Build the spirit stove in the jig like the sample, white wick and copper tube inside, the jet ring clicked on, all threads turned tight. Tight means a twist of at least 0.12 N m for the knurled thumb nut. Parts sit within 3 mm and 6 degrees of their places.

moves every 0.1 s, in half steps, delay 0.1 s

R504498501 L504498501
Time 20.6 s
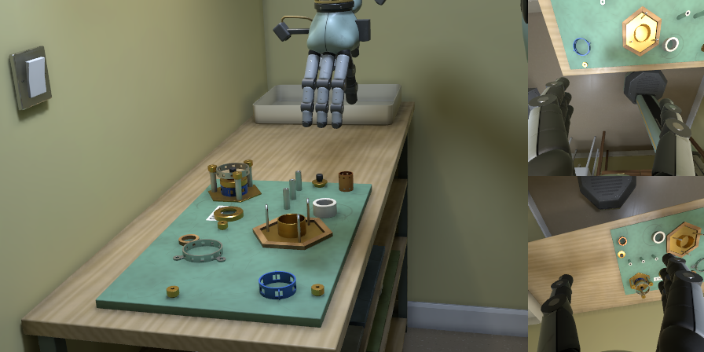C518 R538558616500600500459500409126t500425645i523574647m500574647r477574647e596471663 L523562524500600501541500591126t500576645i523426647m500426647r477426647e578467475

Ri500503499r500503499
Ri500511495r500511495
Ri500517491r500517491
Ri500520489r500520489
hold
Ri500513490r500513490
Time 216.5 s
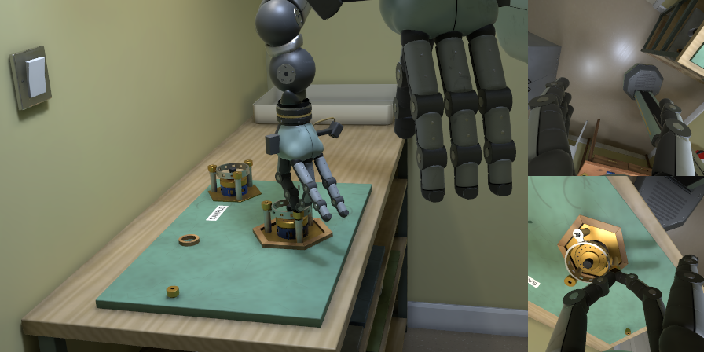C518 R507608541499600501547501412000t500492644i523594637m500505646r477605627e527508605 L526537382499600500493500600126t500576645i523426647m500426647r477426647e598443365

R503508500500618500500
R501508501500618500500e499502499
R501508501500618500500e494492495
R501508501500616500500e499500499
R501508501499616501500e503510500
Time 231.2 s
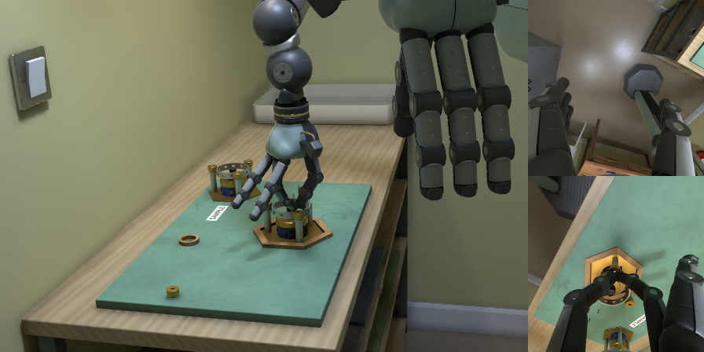C518 R507607541500600500416500446000t500492644i523594637m500506647r477605627e527507605 L526537382499600500493500600126t500576645i523426647m500426647r477426647e598443365

R503500503500384500500
R501500501500382500500e493484493
R503498500500384500500
R503498500499384499500
R504500501499384499500
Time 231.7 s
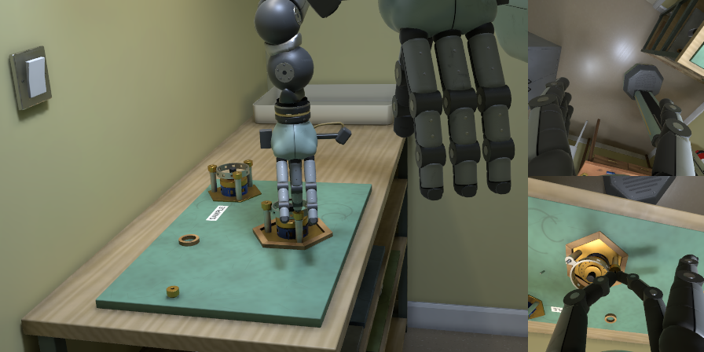C518 R507607541500600500508500400000t500492644i523594637m500506647r477605627e525503604 L526537382499600500493500600126t500576645i523426647m500426647r477426647e598443364

R503500503500384500500
R503498503500384500500
R503498503500384500500
R503500503499384499500
R501500501499384499500e494484495
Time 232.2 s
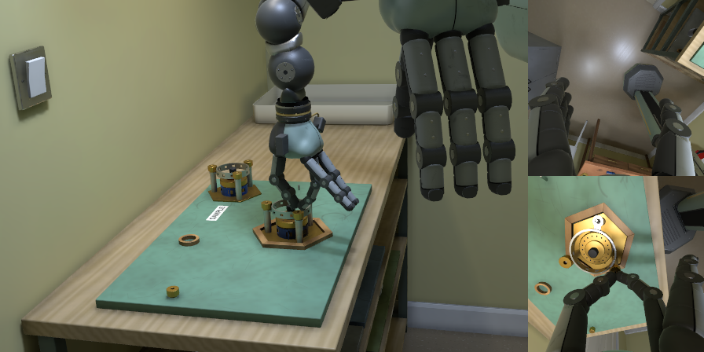C518 R508607542500600500592500461000t500492644i523594637m500506647r477605627e525501604 L526537382499600500493500600126t500576645i523426647m500426647r477426647e598443364

R500498503499384501500
R500498503499384501500
R501500501500384500500
R501500501500384500500e492482491
R500498503500384500500
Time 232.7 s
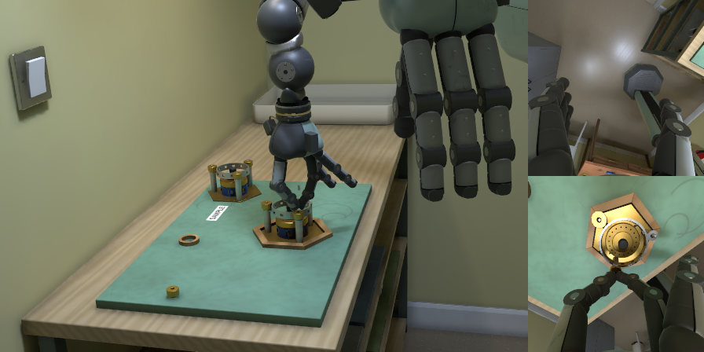C518 R507607542500600500577500563000t500492644i523594637m500506647r477605627e524498603 L526537382499600500493500600126t500576645i523426647m500426647r477426647e598443365

R500498503500382500500
R501500501499384499500
R500498500499384499500e501514501
R500498500500384500500
R501500501500384500500
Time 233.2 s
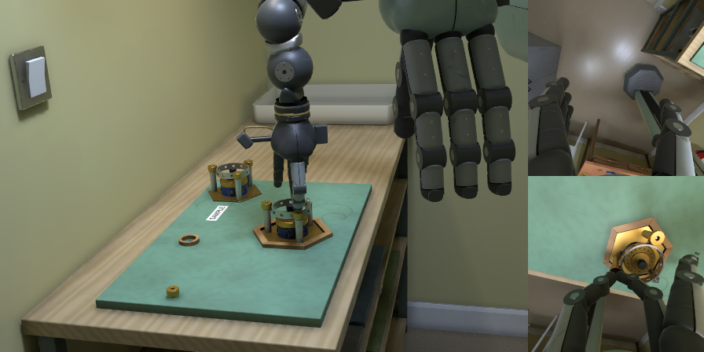C518 R507607542500600500480500598000t500492644i523594637m500506647r477605627e524496602 L526537381499600500493500600126t500576645i523426647m500426647r477426647e598443365

R500498500500394500500
R501498501500432500500
hold
R501500501
hold
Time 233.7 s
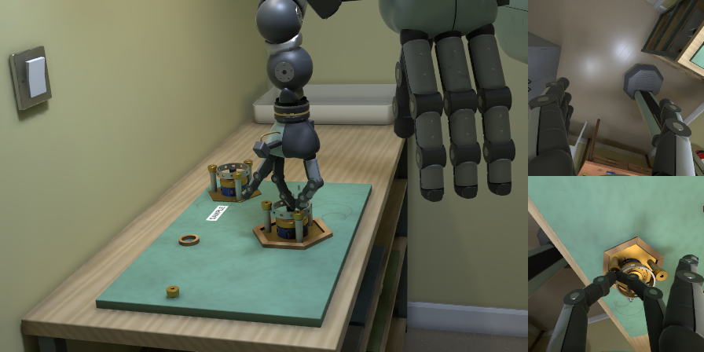C518 R507607542500600500419500559000t500492644i523594637m500506647r477605627e523495602 L526537381499600500493500600126t500576645i523426647m500426647r477426647e598443365

hold
hold
R503498500
hold
R501500499
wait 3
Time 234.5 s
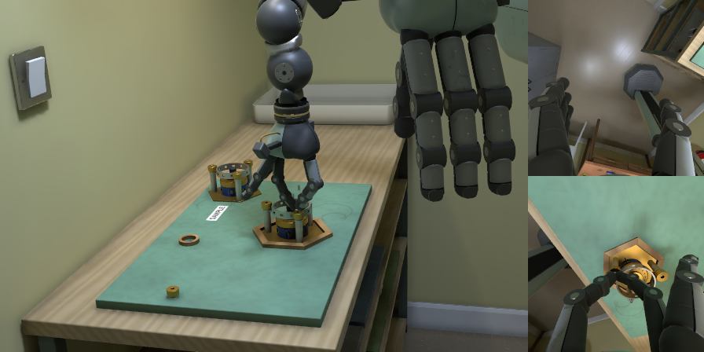C518 R507608542500600500419500559000t500492644i523594637m500506647r477605627e523496601 L526537382499600500493500600126t500576645i523426647m500426647r477426647e598443365

R504510501
R504520501500506500500
R504516501500548500500m500497499
R503516503500594500500
R503516503500614500500
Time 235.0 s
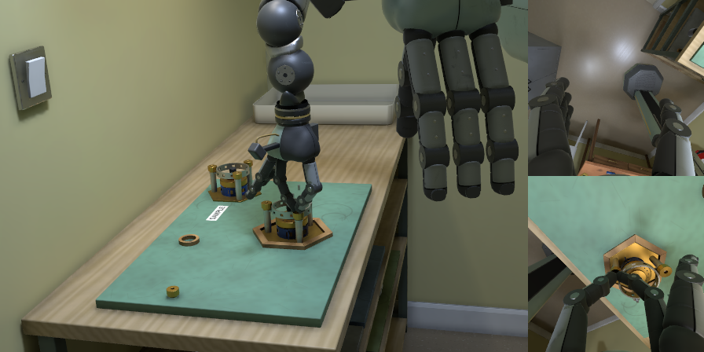C518 R507608542499600500444500583000t500493644i523594637m500507646r477605627e524498602 L526537381499600500493499600126t500576645i523426647m500426647r477426647e598443365

R504516501500618500500e502522504
R504516501500620500500e500518500
R504516501500620500500e502518504
R506516500500620500500
R506516500500620500500
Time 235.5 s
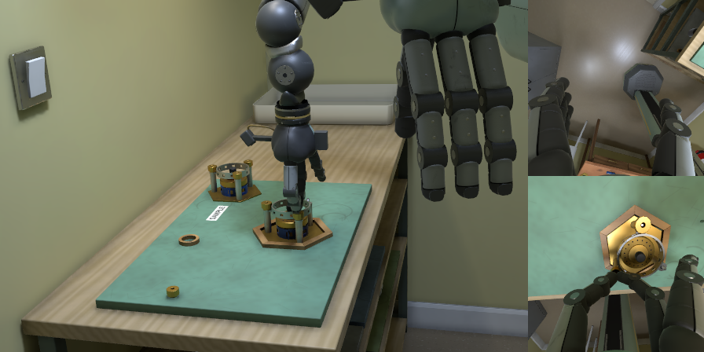C518 R507608542499600500539500592000t500493644i523594637m500508646r477605627e524501603 L526537382499600500493500600126t500576645i523426647m500426647r477426647e597443365

R506516500499618499500
R507516498499620499500e503520503
R505516497500618500500e500516500
R505516497500618500500e501522499
R504516496500620500500e501520501
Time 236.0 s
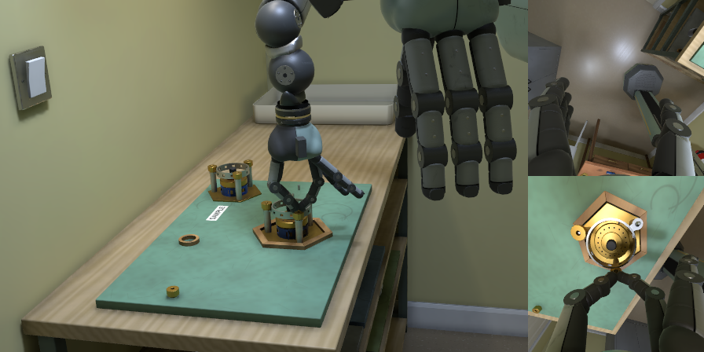C518 R507609542499600500600501507000t500493644i523594637m500508646r477605627e526504605 L526537382499600500493500600126t500576645i523426647m500426647r477426647e598443365

R504514496500620500500e501520501
R503514497500620500500e501522499
R503514497500620500500e501520499
R501514499500620500500e501518499
R501514499499620501500e504520501
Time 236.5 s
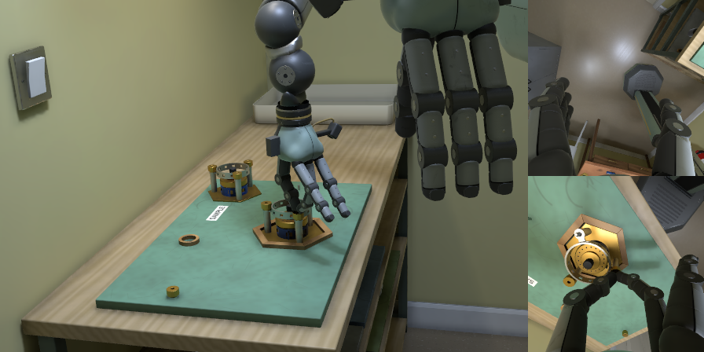C518 R507609542500600501551501414000t500493644i523594637m500506646r477605627e527508605 L526537382499600500493500600126t500576645i523426647m500426647r477426647e598443365

R501514501499618501500e506520502
R503514503499620499500e504518501
R504514501499620499500e503516500
R504514501500620500500e499504499
R506514502500618500500e499500499
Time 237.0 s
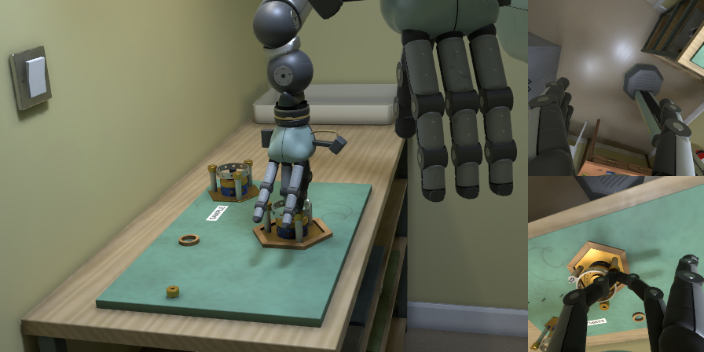C518 R507609541499600500446500416000t500493644i523594637m500506646r477605627e528511606 L526537381499600500493500600126t500576645i523426647m500426647r477426647e598443365

R506514502500612500500e500504500
R506514502499570499500
R506514502499526499500
hold
hold
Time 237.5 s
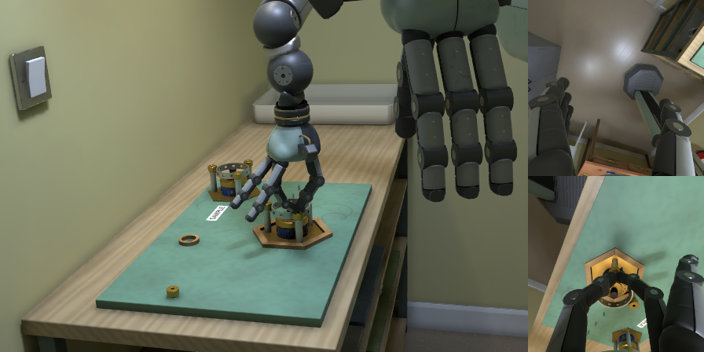C518 R507609541499600500406499465000t500493644i523594637m500506646r477605627e528510606 L526537381499600500493500600126t500576645i523426647m500426647r477426647e598443365

R506502502t500496501i500506495m500504501r500498502
R506492502501494499500t500492501m500508501e494484498
R503490503500454500500t500489501m500510501e491470495
R501492501500412500500t500488501m500511500e491472495
R504496501500392500500t500490500i500503497m500509500
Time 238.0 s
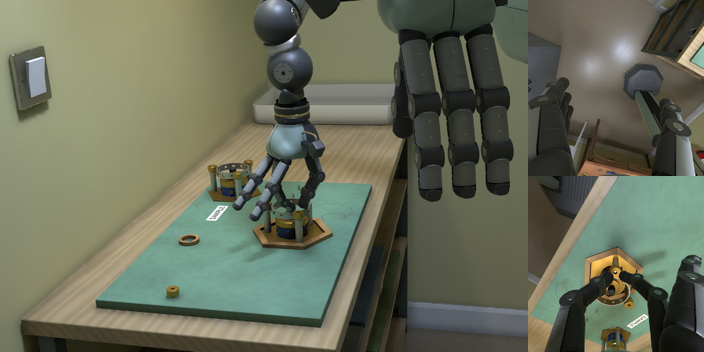C518 R507607542500600500417500444010t500486645i523596635m500514647r477603629e527507606 L526537382499600500493500600126t500576645i523426647m500426647r477426647e598443365

R503498500500388500500
R503500500499386499500
R501500501499388499500e496488496
R501500501500388500500i500505496
R501498501500386500500
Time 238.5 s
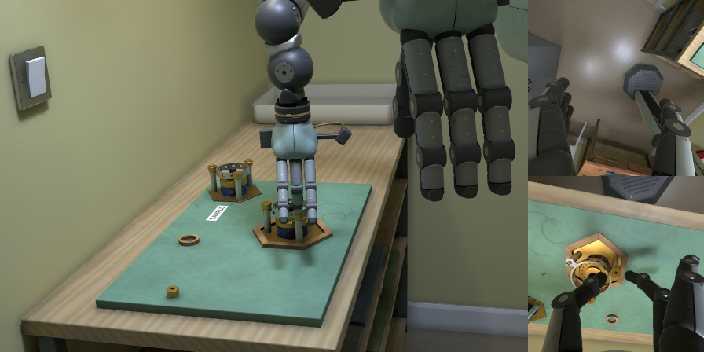C518 R507607542500600500517500401026t500478645i523595636m500521647r477603629e526503605 L526537382499600500493500600126t500576645i523426647m500426647r477426647e598443365

R503498500500388500500
R501500501497388500500i500504497
R501500501499388499500i500504497
R501500501500388500500i500504496
R501498501500386500500i500503497e494486492
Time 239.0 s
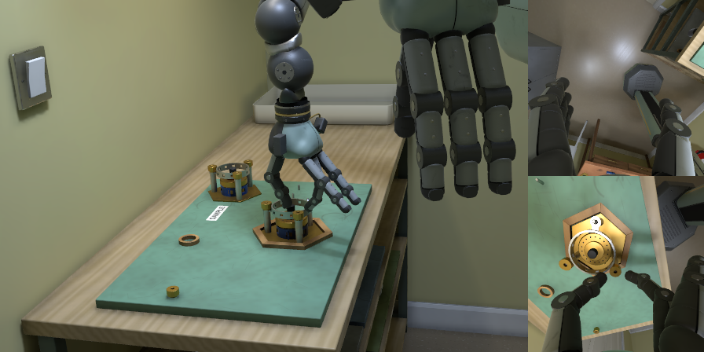C518 R507607541500600500590500456026t500477645i523600632m500521647r477603629e525502604 L526537382499600500493500600126t500576645i523426647m500426647r477426647e598443365

R501498501500388500500i500504497
R501500501500390500500i500503498
R503500500500396500500i500504496e494490492
R501498501497434500500i500501499
Ri500502498
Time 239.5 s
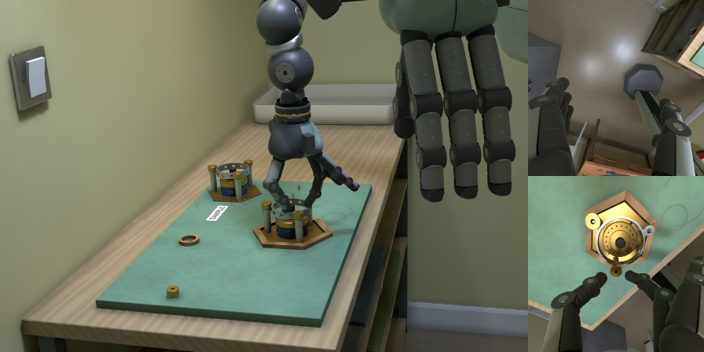C518 R507607541500600500586500551026t500477645i523601631m500521647r477603629e524499603 L526537382499600500493500600126t500576645i523426647m500426647r477426647e598443365

R501498501500496500500
hold
R501500501
R501502501
R503510503
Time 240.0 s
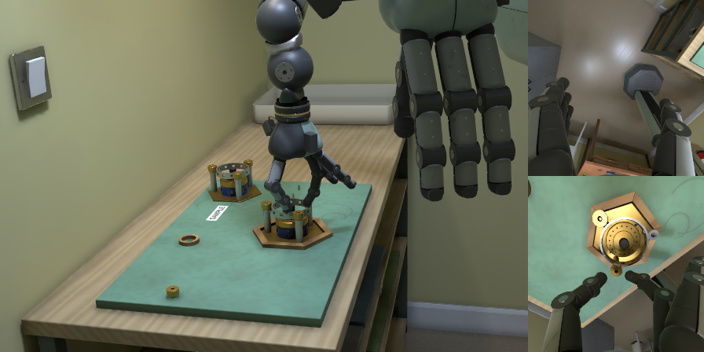C518 R507607541500600500584500555026t500477645i523601631m500521647r477603629e524499603 L526537382499600500493500600126t500576645i523426647m500426647r477426647e598443365

R502516504
R500516503
R501514501
R503508500
hold
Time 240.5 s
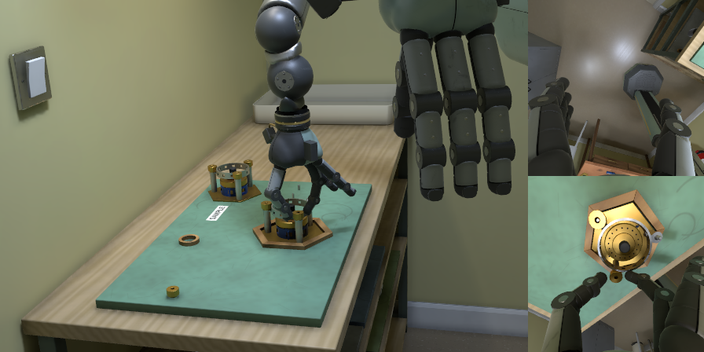C518 R507611542500600500584500555026t500477645i523601631m500521647r477603629e524501603 L526537382499600500493500600126t500576645i523426647m500426647r477426647e598443365

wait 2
Rt500503500i500502498m500496500
Rt500504500m500495500
R500498503m500495500
Rt500504500i500502498m500495500
Rt500504501m500494500
R501500501t500504500m500499499
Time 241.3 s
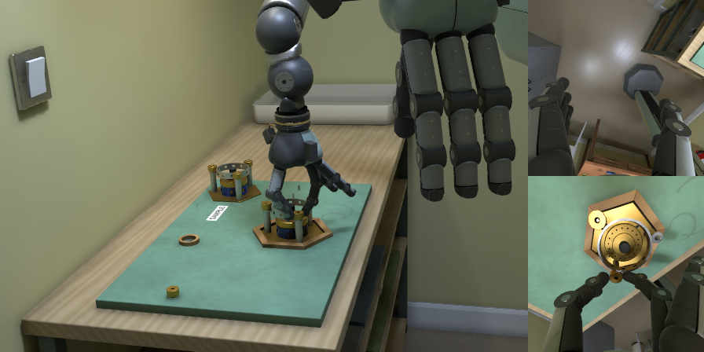C518 R507611542500600500584500555017t500482645i523600631m500517647r477603629e524501603 L526537382499600500493500600126t500576645i523426647m500426647r477426647e598443365

Rt500506498i500502498m500488495r500499501
Rt500519491i500499501m500469483r500496503
Rt500524487i500496503m500462477r500493506
Rt500518492i500492506m500471485r500493506
Rt500515493m500475488r500494505
Rt500518492i500493505m500470485r500494505
R503498500500518500500t500521490i500493504m500466481r500493505
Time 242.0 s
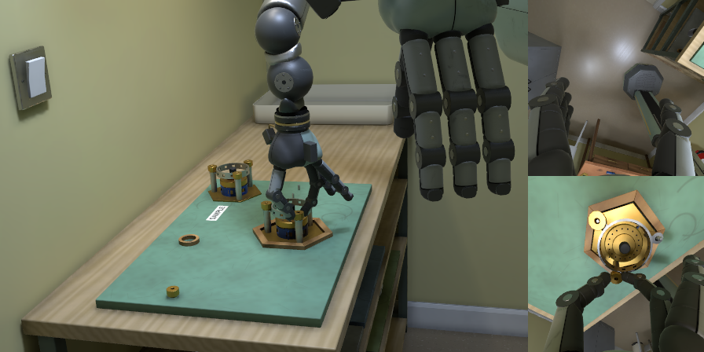C518 R507611542500600500584500554013t500484644i523593637m500515646r477595635e524501603 L526537382499600500493500600126t500576645i523426647m500426647r477426647e598443365

R503498500500550500500t500517493i500493504m500473487r500494504
R503498500501570501500i500493504e499504499
R503498497500578503500t500520490i500493504m500468483
R503498497499562501500t500523488i500493504m500464479
R501498499500532500500t500518491i500494503m500471485r500503498
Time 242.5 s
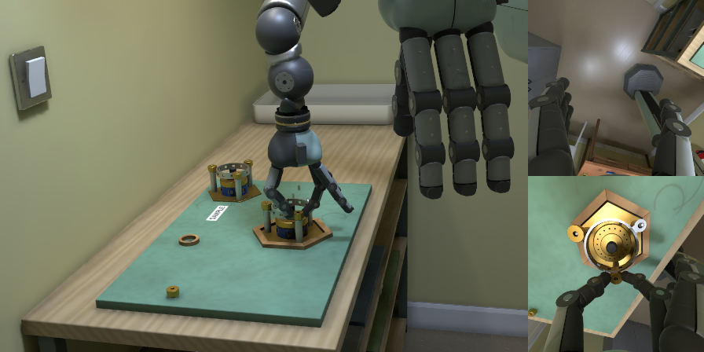C518 R507611542500600500600500506013t500484644i523583643m500514646r477585643e525503604 L526537382499600500493500600126t500576645i523426647m500426647r477426647e598443365

hold
Rt500522489m500466481
Rt500525487m500462477
Rt500513495m500479491r500502499
Rt500499500i500501500m500500501r500500501
Rm500501500
Rt500499500
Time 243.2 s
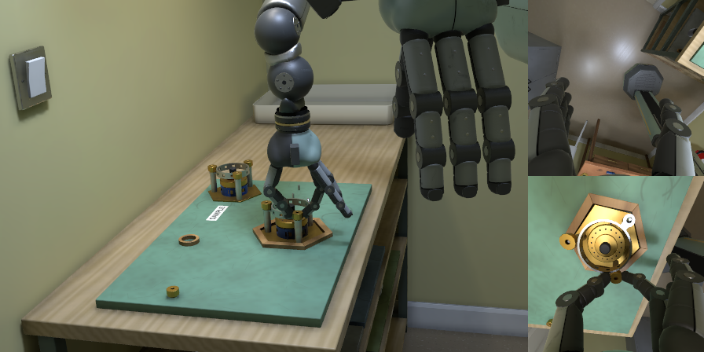C518 R507611542500600500600500498014t500483644i523579645m500515647r477585643e524503603 L526537382499600500493500600126t500576645i523426647m500426647r477426647e598443365

Rm500500499r500499501
Rt500499500i500501499m500501500
Rt500496500i500502498m500504500r500501500
Rt500495500r500503498
Rt500497500i500503498r500504497
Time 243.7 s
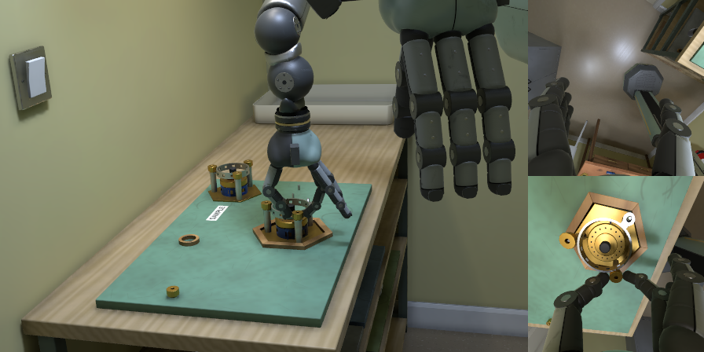C518 R507611542500600500600500498022t500479645i523581644m500519647r477584643e524503603 L526537382499600500493500600126t500576645i523426647m500426647r477426647e598443365

Ri500511494r500507496
R503498503500480500500i500513492r500512492
R503498503500442500500i500513491
R501500501499416499500i500512492r500513490e494484495
R501500501499408499500
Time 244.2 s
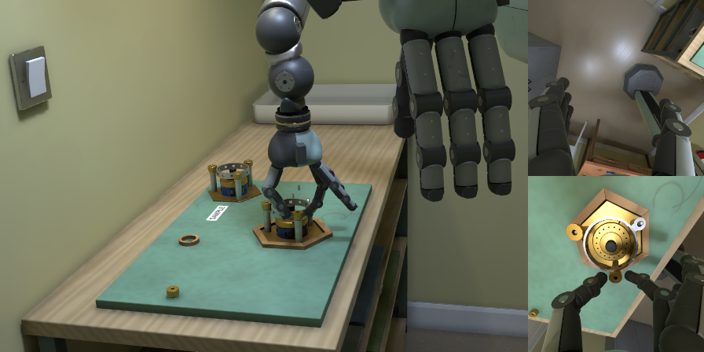C518 R507611542500600500597500526025t500478645i523594636m500520647r477593637e524502603 L526537382499600500493500600126t500576645i523426647m500426647r477426647e598443365

R500498500499428501500i500506496r500507494
R501498501500466500500i500503497r500506494
R500498503500492500500r500504496
Rr500504496
Ri500504496
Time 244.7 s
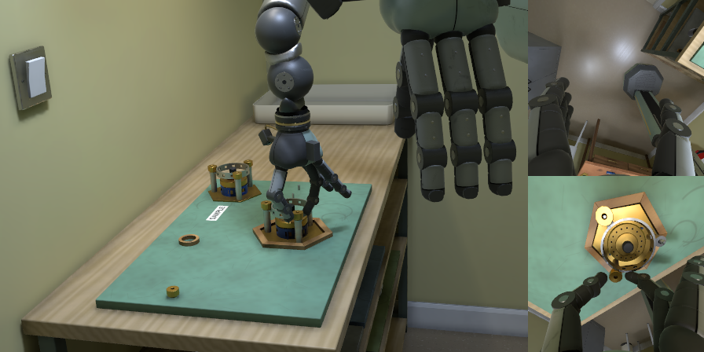C518 R507611542500600500578500563026t500478645i523599633m500521647r477598633e524500602 L526537381499600500493500600126t500576645i523426647m500426647r477426647e598443365

Ri500504496r500504496
Ri500504496
Ri500504496
Rt500503500i500504497m500496499r500505496
Rt500504501m500494500
hold
